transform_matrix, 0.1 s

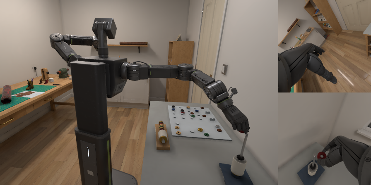R -96 -792 268, 23 -38 -90, -85 -52 0, 15, tips 14 18 105, 13 54 105, 6 37 57, -8 35 51, -18 34 46. L 443 264 433, 0 0 -100, -100 0 0, 81, tips 13 10 103, 18 -89 104, 3 -89 105, -11 -90 102, -24 -88 86. Base. Camera -818 -605 626, 88 36 -31, 38 -92 2
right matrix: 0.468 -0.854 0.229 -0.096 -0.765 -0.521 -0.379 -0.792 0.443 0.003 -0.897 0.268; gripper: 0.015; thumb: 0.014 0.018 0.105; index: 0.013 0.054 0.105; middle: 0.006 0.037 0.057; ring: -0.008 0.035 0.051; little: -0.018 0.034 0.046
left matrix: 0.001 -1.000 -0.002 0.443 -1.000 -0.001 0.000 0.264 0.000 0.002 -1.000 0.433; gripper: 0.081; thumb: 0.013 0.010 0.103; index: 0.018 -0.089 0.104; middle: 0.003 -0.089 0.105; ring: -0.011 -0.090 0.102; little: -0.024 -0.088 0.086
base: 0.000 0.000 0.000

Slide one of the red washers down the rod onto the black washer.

right matrix: 0.468 -0.854 0.229 -0.094 -0.765 -0.521 -0.379 -0.798 0.443 0.002 -0.897 0.268; gripper: 0.000; thumb: 0.014 0.025 0.104; index: 0.014 0.048 0.104
left matrix: 0.001 -1.000 -0.001 0.443 -1.000 -0.001 -0.001 0.264 0.001 0.001 -1.000 0.433
